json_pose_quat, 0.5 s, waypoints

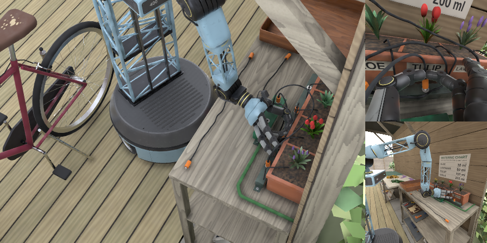R 835 20 75, 97 18 -19, 21 -97 12, 0, tips 0 -13 158, 30 95 176, 0 7 161, -30 95 176. Camera 1364 -739 1506, -47 29 -83, 62 78 -8
{"arm": {"position": [0.835, 0.020, 0.075], "rotation": [0.019, -0.761, -0.119, -0.637], "gripper": 0.000, "thumb": [0.000, -0.013, 0.158], "index": [0.030, 0.095, 0.176], "middle": [0.000, 0.007, 0.161], "ring": [-0.030, 0.095, 0.176]}}

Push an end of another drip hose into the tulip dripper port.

{"arm": {"position": [0.828, 0.014, 0.074], "rotation": [0.019, -0.762, -0.118, -0.637], "thumb": [0.000, -0.003, 0.153], "index": [0.030, 0.095, 0.177], "middle": [0.000, -0.009, 0.151]}}
